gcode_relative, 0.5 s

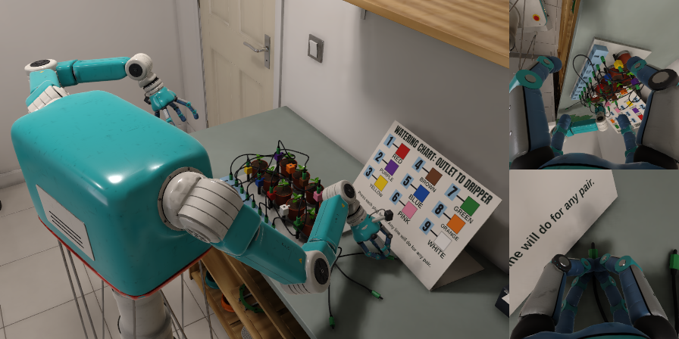R 521 -433 41, 18 -68 -71, -81 31 -50, 1, tips 0 -5 119, 5 0 119, 0 9 121, -10 0 121. L 395 254 237, 22 -49 -84, 74 65 -18, 99, tips 0 56 123, 56 0 123, 0 -56 123, -56 0 124. Base. Camera -406 -787 1003, 60 54 -59, 67 -74 0

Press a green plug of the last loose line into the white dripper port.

T1 G91 G1 X0.0 Y1.4 Z-0.2 A0.0 B0.0 C0.0 S0.0
T2 G91 G1 X0.0 Y0.0 Z0.0 A0.0 B0.0 C0.0 S99.5
